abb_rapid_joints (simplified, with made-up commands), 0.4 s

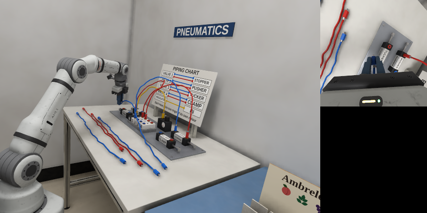R joints -3 31 64 7 70 91, 729 56 933, 25 13 -96, 97 -1 25, 13. Torso joints 253. Base. Camera -343 -658 1240, 90 37 -24, 40 -91 11
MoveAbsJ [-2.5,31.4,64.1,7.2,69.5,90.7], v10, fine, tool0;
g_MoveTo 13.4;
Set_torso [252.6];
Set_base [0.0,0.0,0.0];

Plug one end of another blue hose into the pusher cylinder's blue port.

MoveAbsJ [-5.7,39.9,48.8,-11.9,76.5,82.2], v200, fine, tool0;
g_MoveTo 0.3;
Set_base [-0.2,0.0,0.0];
